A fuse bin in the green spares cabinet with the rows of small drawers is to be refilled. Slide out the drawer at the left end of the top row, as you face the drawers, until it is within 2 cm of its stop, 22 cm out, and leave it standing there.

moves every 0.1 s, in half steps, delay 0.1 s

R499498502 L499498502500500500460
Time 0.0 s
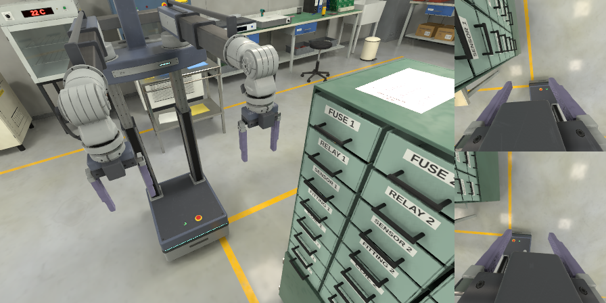C538 R439605339500600500409500458080e428542362 L516605376500600500410500457080e505542399

R495498502 L504498499501500496460
R488498504 L513496498501502490460
R475498504 L528494493503502480500
R462498506 L542490489504504470500
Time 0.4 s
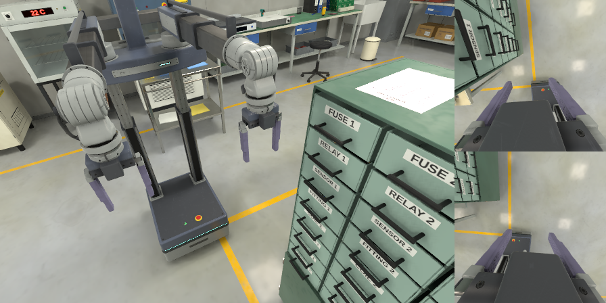C538 R437605340500600500409500457080e426542363 L519605375506600501409506458071e504542397

R454498505 L552484484507504462460
R451498506 L553478482507506460461
R451498506 L553472480506506460500
R451498506 L552468480506506460500
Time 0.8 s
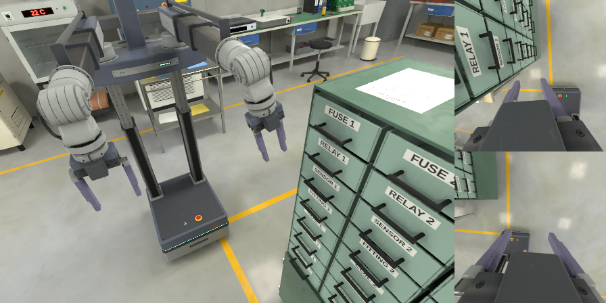C538 R428605340500600500409500457080e418542364 L529602371532595505413531462035e500542392

R451498506 L550462479506506460500
R451498506 L546456478507504460500
R452498504 L543452479507504460500
R452498504 L540446476506506460500
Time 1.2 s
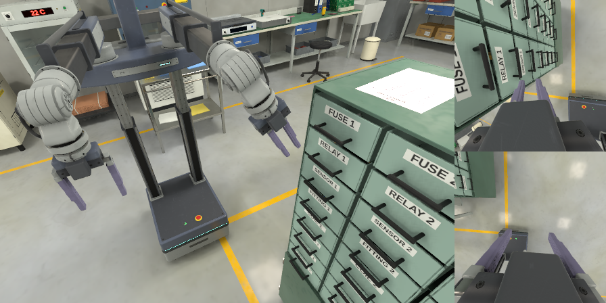C538 R418605341500600500409500457080e410542365 L539594367555583508423555467023e495542386

R453498507 L536440475506506460500
R451498508 L535436474506506460500
R458498506 L527440478506504464500
R469498504 L517452483505504474500
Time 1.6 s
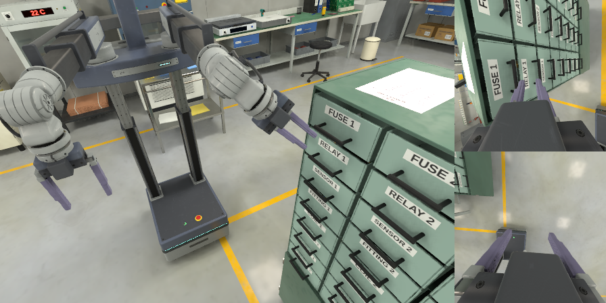C538 R410605342500600500409500457080e404542366 L545585362574567509437572472023e491542381

R482498502 L510470491503502484500
hold
L501494503
hold
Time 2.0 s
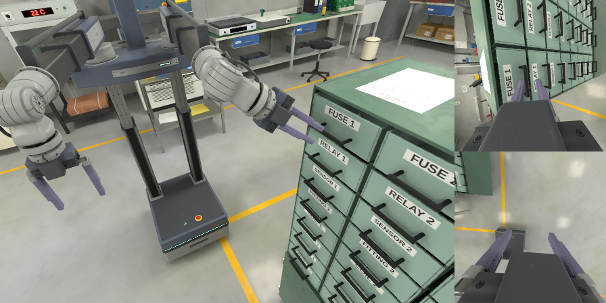C538 R407605342500600500409500457080e400542366 L546580360580560509444579474023e489542379

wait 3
L501496504
hold
L501496504
hold
hold
L520504509497500503500
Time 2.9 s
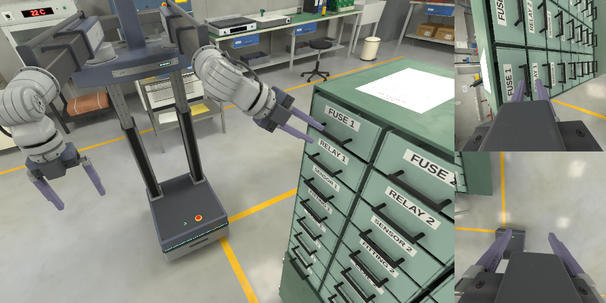C538 R407605342500600500409500458080e400542366 L547580360580560509444579474023e489542379

L540512518495500509500
L549518523494500513500
L541520521494500513500
L529518514494500511500
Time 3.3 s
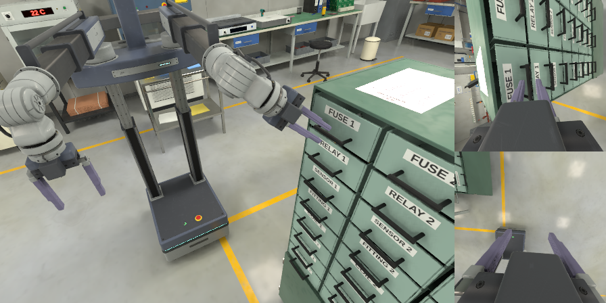C538 R407605342500600500409500457080e400542366 L553582363577563507441576472023e496542382

L518514510496500511477
L508508507
L504502506499500504500
L501498503
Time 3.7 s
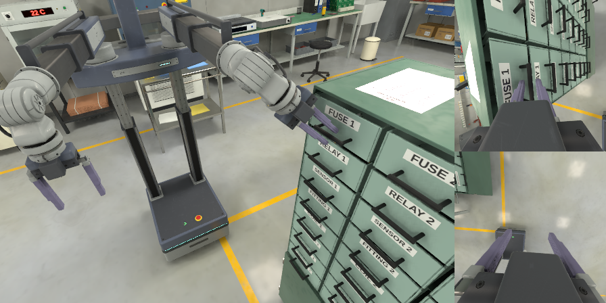C538 R407605342500600500409500458080e400542366 L557586365572569506436570470023e502542385

hold
hold
hold
hold
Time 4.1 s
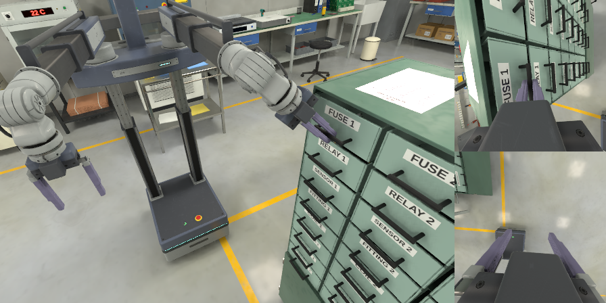C538 R407605342500600500409500458080e400542366 L557586365572569505435570470009e502542385

hold
L488496498
L474496491
L448496478
L426496468
L408496460
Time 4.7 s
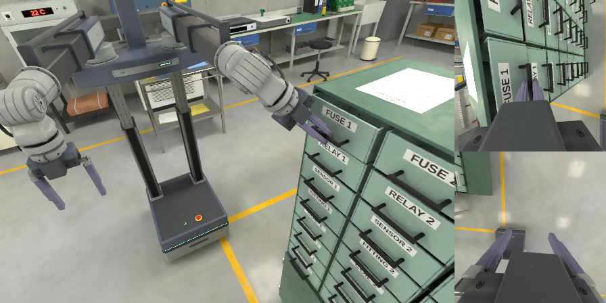C538 R408605342500600500409500457080e400542366 L552586363572569505435570470009e496542382

L401496457
L399496456
L397496456
L398496454
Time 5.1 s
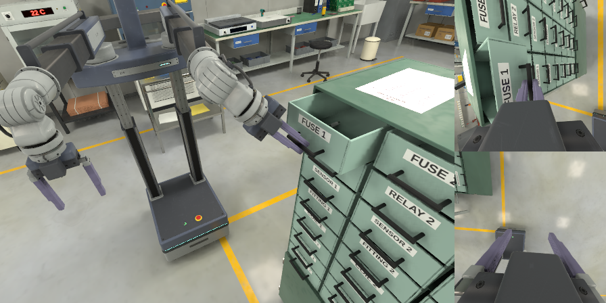C538 R407605342500600500409500458080e400542366 L537586355572569506435570469009e485542376

L396496453
L403496458
L414496462
R499496504 L432496470
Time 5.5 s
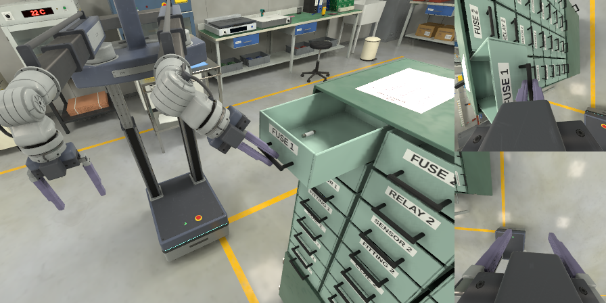C538 R407605342500600500409500458080e400542366 L517586346572569506435570469009e466542366

L452496481
L472496490
hold
hold
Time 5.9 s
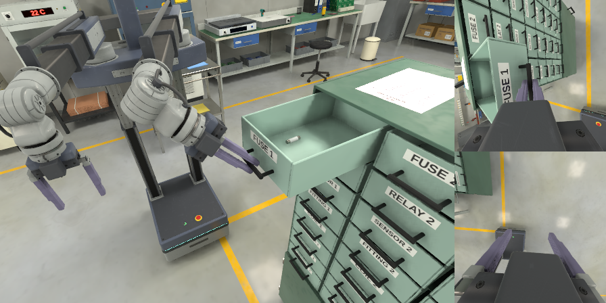C538 R407605342500600500409500458080e400542366 L510586342572569506435570469009e461542364

hold
L499496504500500500500
hold
hold
hold
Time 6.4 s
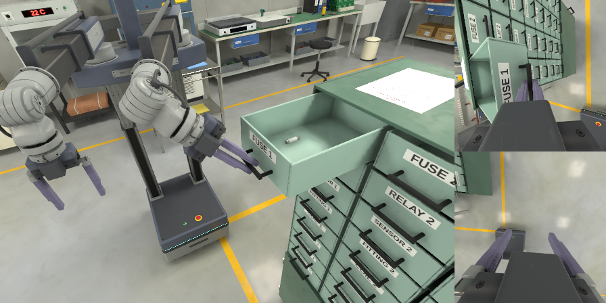C538 R407605342500600500409500458080e400542366 L509586342572569506435570469009e461542364

L497496503500500500513
hold
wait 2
L499496504
hold
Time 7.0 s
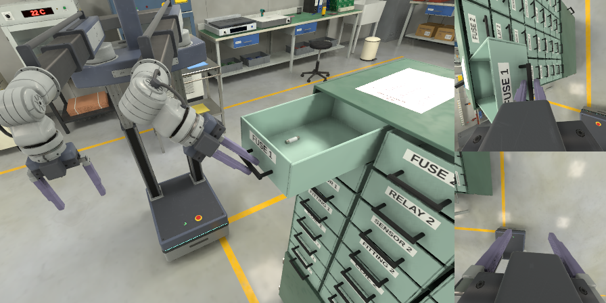C538 R407605342500600500409500457080e400542366 L509586343572569506436570469022e461542364

hold
L492490497502500494500
L480478491504502489500
L464470483506502483500
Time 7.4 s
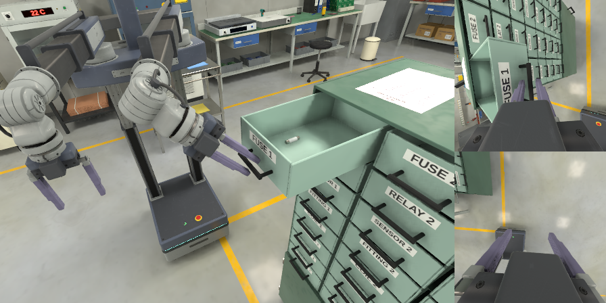C538 R407605342500600500409500458080e400542366 L508585342573568506437572470022e458542363

L452466479508500482522
L441470475507498486500
L435478473506500489500
L441486475
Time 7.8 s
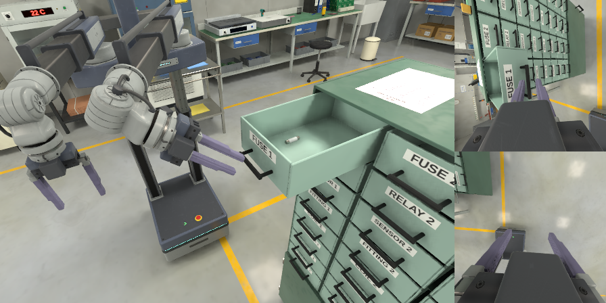C538 R407605342500600500409500458080e400542366 L499579337580559509445579474023e445542356

L453490482501500496500
L472494490
hold
L499498502
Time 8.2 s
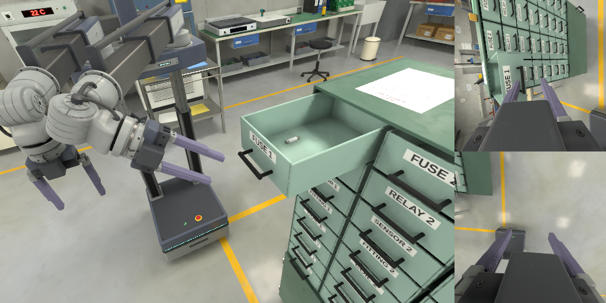C538 R407605342500600500409500457080e400542366 L490578334582557510447581475044e439542353

hold
hold
hold
hold
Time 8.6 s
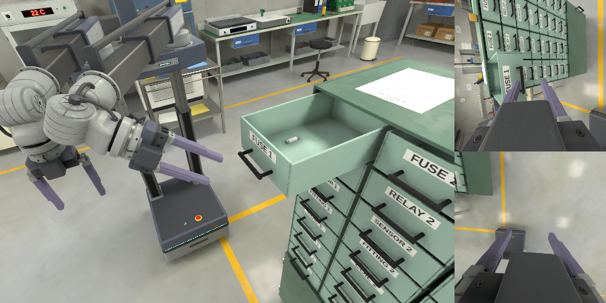C538 R407605342500600500409500458080e400542366 L490578333581557510446581475044e439542353

hold
hold
hold
hold
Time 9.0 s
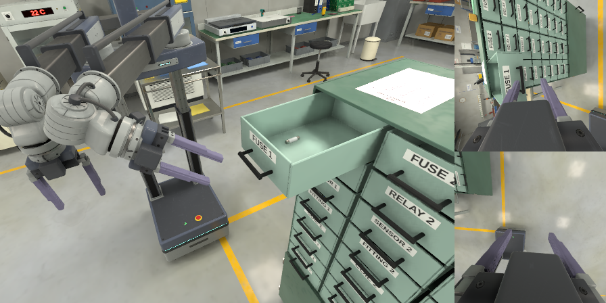C538 R407605342500600500409500458080e400542366 L490578333581557510446581475044e439542353

done
